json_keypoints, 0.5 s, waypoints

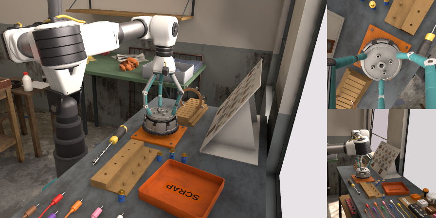R 490 -11 102, 0 0 -100, -100 0 0, 85, tips 0 -48 199, 43 24 199, -43 25 199. Base. Camera 848 -803 482, -37 84 -40, 91 42 4
{"arm": {"points": [489.8, -11.1, 222.0, 542.0, -11.1, 101.9, 437.1, -11.3, 102.2], "thumb": [0.0, -47.7, 198.9], "index": [42.5, 24.2, 199.2], "middle": [-43.4, 24.8, 199.2]}, "base": [0.0, 0.0, 0.000]}

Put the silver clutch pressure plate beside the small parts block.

{"arm": {"points": [488.4, -22.0, 253.4, 533.3, -22.0, 133.3, 442.9, -22.1, 133.6], "thumb": [0.0, -31.3, 197.0], "index": [18.5, 10.3, 195.2], "middle": [-19.4, 10.8, 195.2]}, "base": [0.0, -0.1, 0.000]}
